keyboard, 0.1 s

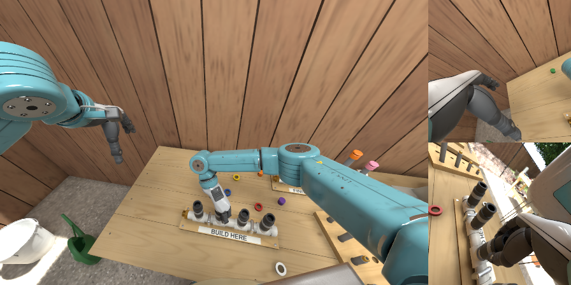R 26 568 224, 1 100 -1, 50 -1 -87, 32, tips 14 21 124, 21 68 125, 5 69 125. L -239 262 281, 0 100 0, 17 0 -98, 96, tips 15 12 123, 21 -106 124, 4 -106 125. Base. Camera 701, 0 68 73, 100 0 0

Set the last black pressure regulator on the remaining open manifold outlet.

R> f2 e1 x15
